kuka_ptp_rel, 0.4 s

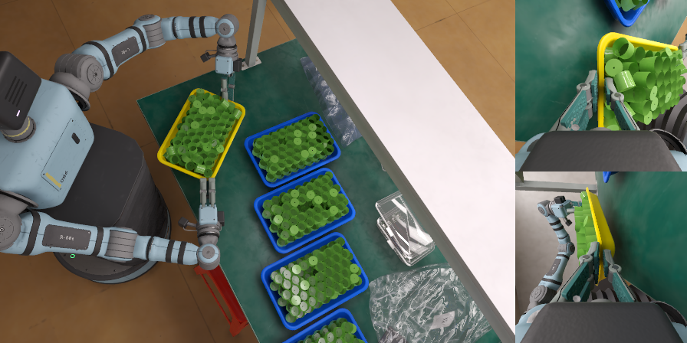R joints 43 -13 49 70 -101 1, 419 107 76, -33 92 -20, 7 -19 -98, 6. L joints 21 65 80 96 -98 -4, 379 415 82, 18 -54 -82, -9 -84 54, 11. Torso joints 206. Camera 547 -257 1219, 1 37 -93, 95 27 11

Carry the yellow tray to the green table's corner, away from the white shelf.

R: PTP_REL {A1 2.22, A2 -3.58, A3 -10.91, A4 -3.02, A5 5.42, A6 -7.39}
R: GRIP(0.0)
L: PTP_REL {A1 -3.96, A2 2.30, A3 -7.64, A4 1.85, A5 2.55, A6 -8.92}
L: GRIP(0.0)
